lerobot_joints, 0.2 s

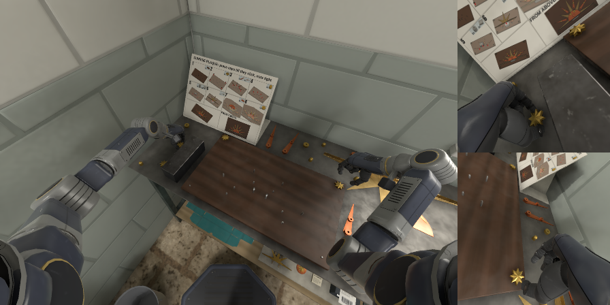R joints 45 27 2 84 35 -100 -67, 444 -424 92, 0 0 -100, 86 51 0, 21, tips 16 22 124, 15 72 125, 6 43 74, -10 40 66, -21 39 60. L joints 34 56 -74 47 67 -42 -19, 660 225 15, 0 0 -100, -91 42 0, 11, tips 15 -29 124, 15 -65 125, 7 -45 63, -10 -42 57, -22 -41 52. Torso joints 628. Base. Head 0 53. Camera 108 0 681, 60 0 -80, 0 -100 0
{"right_j1.pos": 44.8, "right_j2.pos": 27.5, "right_j3.pos": 1.9, "right_j4.pos": 83.9, "right_j5.pos": 35.5, "right_j6.pos": -99.6, "right_j7.pos": -67.3, "right_grip.pos": 22, "right_thumb_x.pos": 15.6, "right_thumb_y.pos": 21.9, "right_thumb_z.pos": 123.9, "right_index_x.pos": 15.5, "right_index_y.pos": 72.1, "right_index_z.pos": 125.5, "right_middle_x.pos": 6.0, "right_middle_y.pos": 43.5, "right_middle_z.pos": 73.7, "right_ring_x.pos": -9.8, "right_ring_y.pos": 39.9, "right_ring_z.pos": 65.7, "right_little_x.pos": -21.4, "right_little_y.pos": 39.3, "right_little_z.pos": 59.5, "left_j1.pos": 33.7, "left_j2.pos": 56.4, "left_j3.pos": -74.2, "left_j4.pos": 46.5, "left_j5.pos": 66.5, "left_j6.pos": -41.7, "left_j7.pos": -18.9, "left_grip.pos": 11, "left_thumb_x.pos": 14.9, "left_thumb_y.pos": -29.0, "left_thumb_z.pos": 124.4, "left_index_x.pos": 14.9, "left_index_y.pos": -65.0, "left_index_z.pos": 125.4, "left_middle_x.pos": 6.8, "left_middle_y.pos": -44.5, "left_middle_z.pos": 63.2, "left_ring_x.pos": -9.7, "left_ring_y.pos": -41.6, "left_ring_z.pos": 56.5, "left_little_x.pos": -21.6, "left_little_y.pos": -40.9, "left_little_z.pos": 51.5, "t1.pos": 627.6, "forward.pos": 0.0, "left.pos": 0.0, "turn_left.pos": 0.0, "pan.pos": 0.0, "tilt.pos": 52.7}

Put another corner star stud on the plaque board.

{"right_j1.pos": 44.8, "right_j2.pos": 27.4, "right_j3.pos": 1.9, "right_j4.pos": 83.9, "right_j5.pos": 35.5, "right_j6.pos": -99.5, "right_j7.pos": -67.3, "right_grip.pos": 22, "right_thumb_x.pos": 15.7, "right_thumb_y.pos": 21.7, "right_thumb_z.pos": 124.0, "right_index_x.pos": 15.4, "right_index_y.pos": 71.6, "right_index_z.pos": 125.4, "right_middle_x.pos": 5.8, "right_middle_y.pos": 43.8, "right_middle_z.pos": 73.9, "right_ring_x.pos": -9.8, "right_ring_y.pos": 40.2, "right_ring_z.pos": 65.4, "right_little_x.pos": -21.3, "right_little_y.pos": 39.0, "right_little_z.pos": 59.2, "left_j1.pos": 34.0, "left_j2.pos": 57.5, "left_j3.pos": -77.0, "left_j4.pos": 46.5, "left_j5.pos": 68.8, "left_j6.pos": -40.7, "left_j7.pos": -18.4, "left_grip.pos": 0, "left_thumb_x.pos": 15.8, "left_thumb_y.pos": -36.9, "left_thumb_z.pos": 122.3, "left_index_x.pos": 16.1, "left_index_y.pos": -56.7, "left_index_z.pos": 123.4, "left_middle_x.pos": 6.8, "left_middle_y.pos": -44.6, "left_middle_z.pos": 62.6, "left_ring_x.pos": -10.2, "left_ring_y.pos": -42.8, "left_ring_z.pos": 55.8, "left_little_x.pos": -21.2, "left_little_y.pos": -40.9, "left_little_z.pos": 51.6, "t1.pos": 627.6, "forward.pos": -0.1, "left.pos": 0.0, "turn_left.pos": 0.0, "pan.pos": 0.0, "tilt.pos": 52.7}
